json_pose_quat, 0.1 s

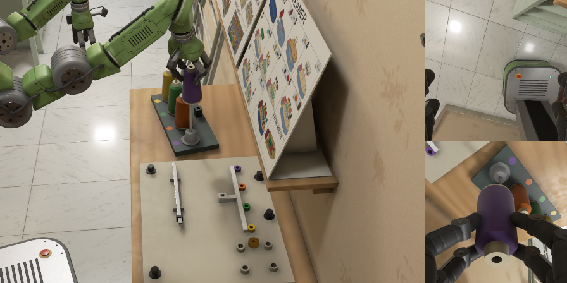R 626 -195 267, 22 21 -95, -70 71 0, 27, tips 19 -21 146, 18 22 146, -18 20 145, -18 -19 145. L 427 309 127, 0 0 -100, 0 -100 0, 126, tips 18 74 147, 18 -74 147, -18 -74 147, -18 74 147. Base. Camera 123 -1537 1144, 31 73 -61, 92 -38 1
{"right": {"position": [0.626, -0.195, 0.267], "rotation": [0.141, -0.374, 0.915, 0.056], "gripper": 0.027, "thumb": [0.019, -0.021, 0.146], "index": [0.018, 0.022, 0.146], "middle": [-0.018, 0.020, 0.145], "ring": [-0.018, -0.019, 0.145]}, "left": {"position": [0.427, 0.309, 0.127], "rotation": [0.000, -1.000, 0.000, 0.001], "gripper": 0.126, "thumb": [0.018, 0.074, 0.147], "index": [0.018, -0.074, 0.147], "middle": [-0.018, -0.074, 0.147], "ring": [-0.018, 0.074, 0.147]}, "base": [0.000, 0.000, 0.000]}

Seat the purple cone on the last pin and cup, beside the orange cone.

{"right": {"position": [0.628, -0.181, 0.261], "rotation": [0.145, -0.377, 0.913, 0.059], "gripper": 0.013, "thumb": [0.018, 0.000, 0.137], "index": [0.019, -0.009, 0.131], "middle": [-0.017, -0.007, 0.133], "ring": [-0.017, 0.007, 0.134]}}
